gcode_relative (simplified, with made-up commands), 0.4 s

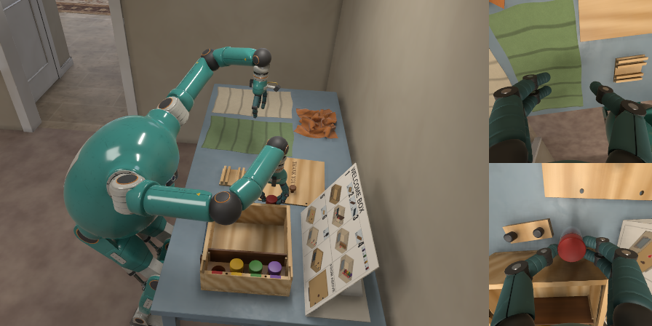R 529 -26 89, 0 0 -100, 100 8 0, 34, tips 0 -25 145, 12 26 146, -12 26 146. L 424 372 210, -1 1 -100, -16 -99 0, 60, tips 0 39 145, 12 -38 146, -12 -38 147. Base. Camera 548 -1059 1090, -9 77 -63, 99 15 4

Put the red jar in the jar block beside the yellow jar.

T1 G91 G1 X-0.7 Y-0.1 Z58.8 A0.0 B0.0 C0.0 S19.3
T1 M100 (thumb) 0.0 2.3 -1.1
T1 M100 (index) 0.0 -2.2 -0.1
T1 M100 (middle) 0.0 -1.9 -0.7
T2 G91 G1 X0.0 Y0.0 Z0.0 A0.0 B0.0 C0.0 S60.2
